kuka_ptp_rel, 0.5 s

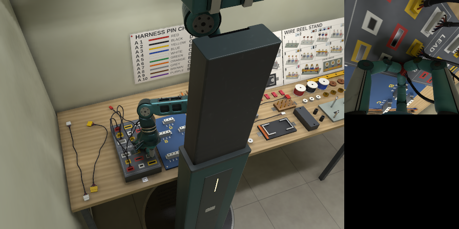R joints -71 -19 102 26 -90 68, 123 182 825, 23 6 -97, 97 0 23, 9, tips 0 -10 135, 12 7 137, -12 7 136. Torso joints 830. Base. Camera -630 386 1924, 61 -26 -75, -38 -93 2

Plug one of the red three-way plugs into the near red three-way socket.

PTP_REL {A1 1.92, A2 0.15, A3 -0.16, A4 2.30, A5 -1.39, A6 -1.66}
GRIP(8.7)
SET_thumb({thumb_x 0.0, thumb_y -0.4, thumb_z 1.0})
SET_middle({middle_x 0.1, middle_y 0.4, middle_z 1.8})
